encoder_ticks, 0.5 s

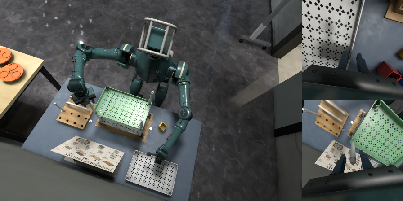R joints 132 36 -110 68 119 -107 -14, 504 -264 1081, 1 1 -100, -71 71 0, 42. L joints 89 21 -118 42 -68 71 -73, 624 256 708, 0 -1 -100, -100 1 0, 26. Torso joints 246. Base. Camera 763 111 1949, -42 -3 -91, -30 95 10
3546,2457,795,2826,3401,831,1889,42,3062,2287,704,2523,1273,2854,1214,26,246,0,0,2048

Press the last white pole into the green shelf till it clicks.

3607,2506,792,2831,3395,796,1911,42,3063,2287,704,2524,1273,2854,1215,26,246,0,0,2048
